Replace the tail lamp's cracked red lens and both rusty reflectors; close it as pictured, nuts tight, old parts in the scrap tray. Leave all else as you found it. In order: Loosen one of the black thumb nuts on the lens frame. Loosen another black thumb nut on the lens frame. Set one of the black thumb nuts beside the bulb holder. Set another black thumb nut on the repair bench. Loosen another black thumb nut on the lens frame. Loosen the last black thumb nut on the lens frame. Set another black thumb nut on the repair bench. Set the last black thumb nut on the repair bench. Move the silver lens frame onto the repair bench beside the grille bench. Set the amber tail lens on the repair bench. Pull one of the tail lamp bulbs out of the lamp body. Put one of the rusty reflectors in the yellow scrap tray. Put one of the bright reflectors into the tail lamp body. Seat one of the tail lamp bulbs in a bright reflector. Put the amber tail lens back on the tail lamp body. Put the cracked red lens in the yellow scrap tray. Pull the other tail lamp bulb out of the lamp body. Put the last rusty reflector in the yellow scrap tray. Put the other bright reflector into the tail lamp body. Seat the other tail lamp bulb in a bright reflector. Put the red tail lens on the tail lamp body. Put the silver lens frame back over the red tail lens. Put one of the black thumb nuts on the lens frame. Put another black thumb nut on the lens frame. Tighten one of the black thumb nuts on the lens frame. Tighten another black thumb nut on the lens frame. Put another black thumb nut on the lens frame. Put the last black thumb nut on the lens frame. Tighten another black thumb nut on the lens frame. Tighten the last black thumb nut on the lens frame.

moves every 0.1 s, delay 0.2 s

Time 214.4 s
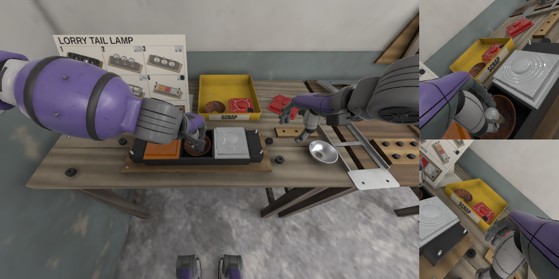C555 R558584320500600500477500597052t515513624i524580625m507580626r490540566e625532251 L490603322500600500464500407019t515470625i524436626m506436625r490460566e410527295 E500554

Lt503471488i498516495m499513495r500500497
Lr500500497
Lt504470487i497516494r500500497
Li497516494m500513494r500500497
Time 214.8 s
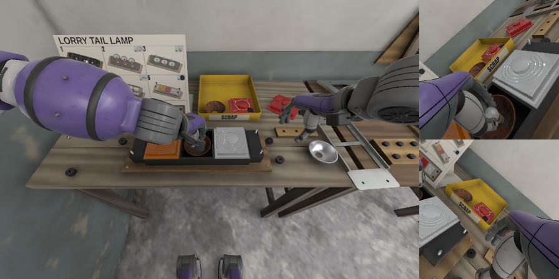C555 R558584320500600500477500597052t515513624i524580625m507580626r490540566e625532251 L490603321500600500464500407015t515467624i524437625m506437624r490460562e410527295 E500554

Lt504469486i497517494
L500499500m500514494r500499497
L500497500t504468486
L500494501
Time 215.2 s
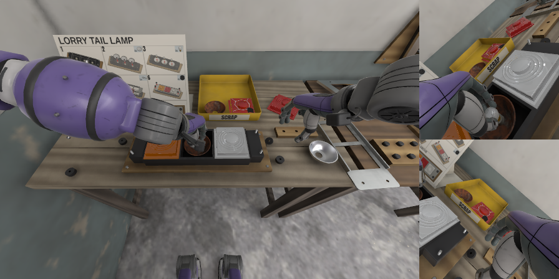C555 R558584320500600500477500597052t515513624i524580625m507580626r490540566e625532251 L490603322500600500464500407015t515468624i525438625m506437624r490460559e410527295 E500554

L500492501i496517493m499514493r500499499
L500493500
L500493500
L500492500
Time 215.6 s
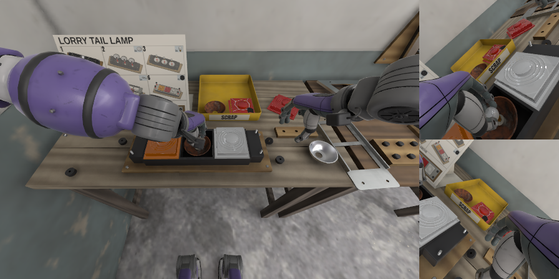C555 R558584320500600500477500597052t515513624i524580625m507580626r490540566e625532251 L490601322500600500464500407014t515467624i525438625m506437625r490458556e410526295 E500554

L500482499
L500472499
L500469500e497477494
L500473500
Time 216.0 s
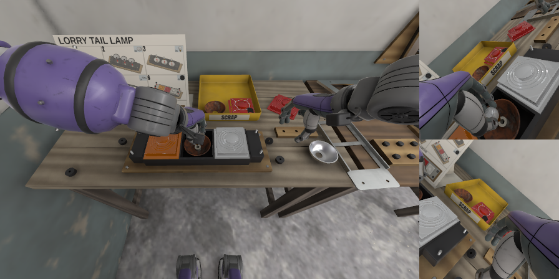C555 R558584320500600500477500597052t515513624i524580625m507580626r490540566e625532251 L490596322500600500464500407014t515467624i525438625m505437624r490458556e409523294 E500554

L500484500
L500495500
hold
hold
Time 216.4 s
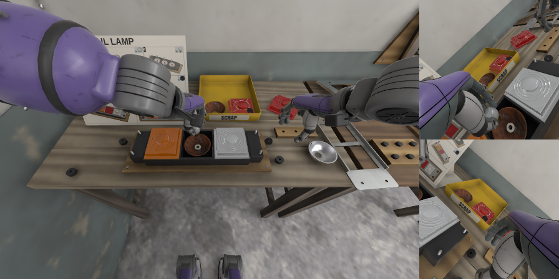C555 R558585320500600500477500597052t515513624i524580625m507580626r490540566e625533252 L490586322500600500464500407014t515467624i525438625m505437624r490458556e408516292 E500554

R487501500500497500500 L487500500500498500500
R473502501500494500500 L472500499500496500500
R459503502500491500500 L459500499500494500500
R452503502500489500500 L453500499500493500500
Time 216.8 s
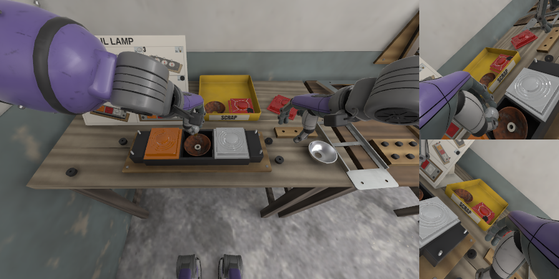C555 R557585320500600500476500597052t515513624i524580625m507580626r490540566e624533253 L489585322500600500464500407014t515467624i525438625m505437624r490458556e406516291 E500554

R450503501500489500500e479500544 L450500498500493500500t505469486r500499500e463505461
R450504501500489500500e475498544 L449500497500493500500e466506455
R450503502500488500500 L450499497500493500500
R449502502500488500500 L450499498500493501500
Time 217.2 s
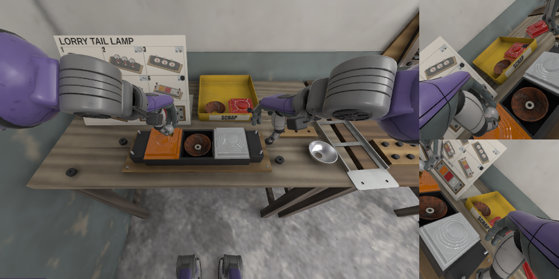C555 R539586321500600500463500593052t515513624i524580625m507580626r490540566e617533270 L471585321500600500473500404014t515467624i525438625m505437624r490458556e391519276 E500554

R448503501500488500500 L449500498499493501500
R450504501500488501500 L450500499499492500500
R451504501500489501500 L451500498500492500500
R452503501500489501500 L452500498500493501500
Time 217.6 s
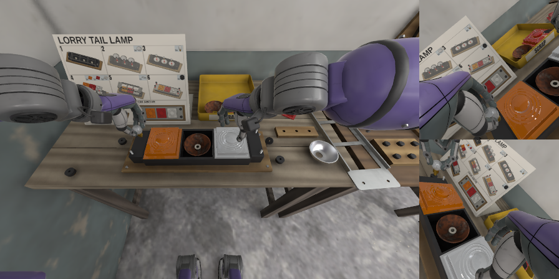C555 R514587321501600500445501584052t515513624i524580625m507580626r490540566e602533288 L446584319500600500485500401014t515467624i525438625m505437624r490457556e379525254 E500554

R460502501501491500500 L460500499500495501500
R471502501501493500500 L471500499500496500500i496518493
R485502501 L485500499
Re496497502 L495499500500499501500
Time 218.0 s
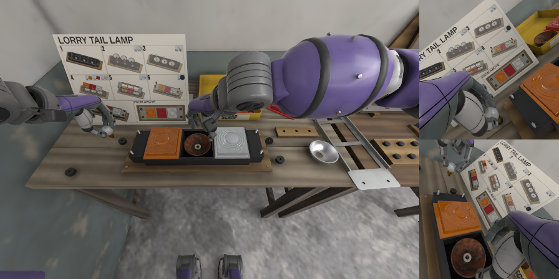C555 R494588321500600500433500574052t515513624i524580625m507580626r490540566e586535299 L427584319500600500495500400014t515467624i525438625m505437624r490457556e375532237 E500554

hold
hold
hold
Rt500497501i499504501m499496498
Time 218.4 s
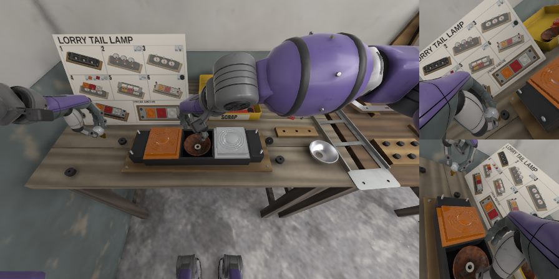C555 R490589321500600500430500572052t515513624i524580625m507580626r490540566e583534301 L422584318500600500497500400014t515467624i524437625m505437624r490457556e375533234 E500554

Rt500490501i496512501m498479488
Rt500481500i494520500m499466469
Rt500479498i494520498m500470460
Rt500484498i495512497m501485467
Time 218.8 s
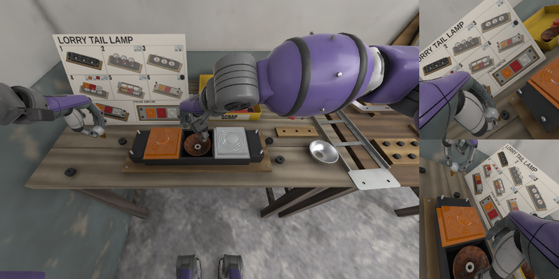C555 R490589321500600500430500572055t515507625i522589627m505566618r490540566e583534301 L423584318500600500497500400014t515467624i524437625m505437624r490457556e375533234 E500554

Rm501497480
Rm501499490
Rm500500495
Rm500500498
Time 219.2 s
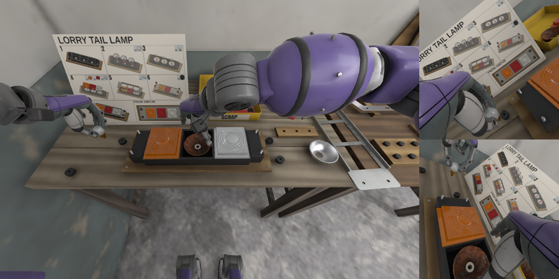C555 R490589321500600500430500572070t515488623i516602625m506544578r490540566e583534301 L423584318500600500497500400014t515467624i524437625m505437624r490457556e375533234 E500554

hold
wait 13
Li496519492m501513494
hold
hold
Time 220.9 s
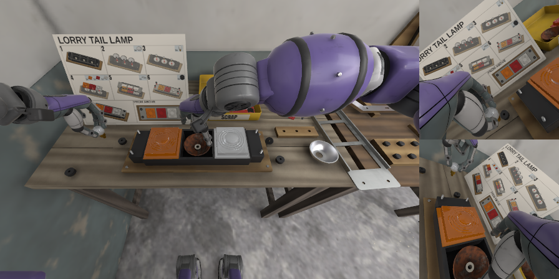C555 R490589321500600500430500572070t515488623i516602625m506544574r490540566e583534301 L423584318500600500497500400014t515467624i524437625m505437624r490457556e375533234 E500554

R500509500t500504501i499500500
R500519500
R500524501
R500524501
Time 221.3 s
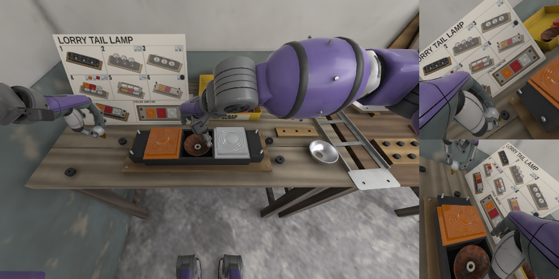C555 R490591322500600500430500572068t515490623i515601625m506544574r490540566e583535301 L423584318500600500497500400015t516468624i523437625m507437625r490457556e375533234 E500554

R500521500
R500519500
R500517500
R500514500
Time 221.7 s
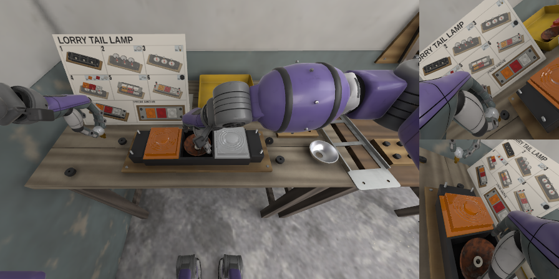C555 R490601322500600500430500572066t515492624i515602625m506544574r490540566e582542300 L423584318500600500497500400015t516468624i523437625m507437625r490457556e375533234 E500554

R500509500
hold
hold
Lt503468486i498519493m499513495
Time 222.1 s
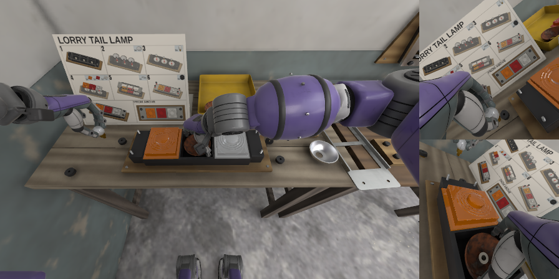C555 R490606322500600500430500572066t515492624i515602625m506544574r490540566e582545300 L423584318500600500497500400015t516468624i523437625m507437625r490457556e375533234 E500554

Rt500505500i500498500
Rt500510500i500492500
Rt500507500i500488500
Rt500506500i500496500
Rt500505501i500499501
